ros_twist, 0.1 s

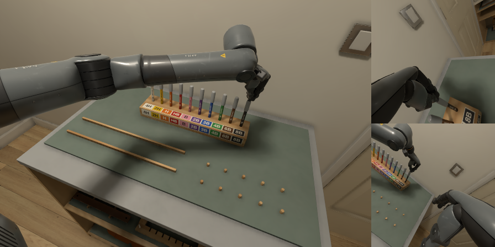R 566 -280 332, 0 1 -100, 92 38 0, 96, tips 17 -13 122, 29 106 123, 6 107 125, -18 107 121. L 765 46 193, 4 3 -100, -96 26 -3, 0, tips 15 -47 121, 24 -51 125, 6 -51 124, -14 -43 57. Base. Camera 209 -131 562, 56 46 -69, 66 -75 4

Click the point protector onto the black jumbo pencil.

right_twist: {linear: {x: 0.000, y: 0.000, z: 0.000}, angular: {x: 0.00, y: 0.00, z: 0.00}}
right_gripper: {position: 0.096}
right_thumb: {thumb_x: 0.000, thumb_y: 0.000, thumb_z: 0.000}
right_index: {index_x: 0.000, index_y: 0.000, index_z: 0.000}
right_middle: {middle_x: 0.000, middle_y: 0.000, middle_z: 0.000}
right_ring: {ring_x: 0.000, ring_y: 0.000, ring_z: 0.000}
left_twist: {linear: {x: 0.002, y: 0.008, z: -0.059}, angular: {x: 0.00, y: 0.00, z: 0.00}}
left_gripper: {position: 0.000}
left_thumb: {thumb_x: -0.015, thumb_y: 0.048, thumb_z: 0.034}
left_index: {index_x: 0.000, index_y: -0.031, index_z: 0.015}
left_middle: {middle_x: 0.000, middle_y: -0.034, middle_z: 0.022}
left_ring: {ring_x: -0.002, ring_y: -0.009, ring_z: -0.017}
cmd_vel: {linear: {x: 0.000, y: 0.000}, angular: {z: 0.00}}
